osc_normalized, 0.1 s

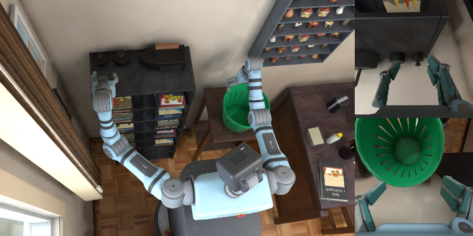R 553 -212 1126, 0 0 -100, 0 100 0, 120. L 530 432 1381, 76 -1 -64, 1 100 0, 66. Camera -128 334 2647, 33 -13 -93, -13 -99 9

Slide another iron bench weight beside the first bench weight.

done
